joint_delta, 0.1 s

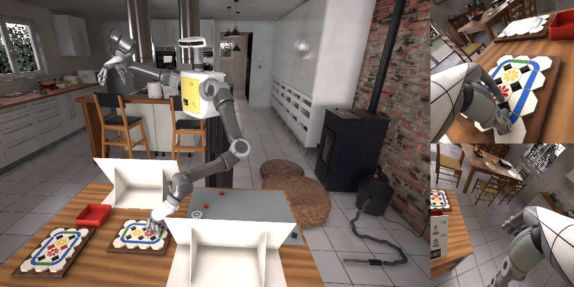R joints 95 59 -48 107 -101 102 -115, 549 -119 1444, 0 0 -100, 100 0 0, 104, tips 9 -10 133, 25 112 135, 7 113 135, -11 113 131. L joints 9 48 -21 85 40 -40 31, 612 491 880, 6 -19 -98, -99 -17 -3, 6, tips 17 -35 123, 19 -66 124, 7 -48 68, -11 -46 61. Torso joints 915. Base. Camera 893 1291 1609, -56 -74 -37, -80 60 1

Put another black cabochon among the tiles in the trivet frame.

L500500500500500500500502t500502500i500497500m500500501r500501501 B500500500
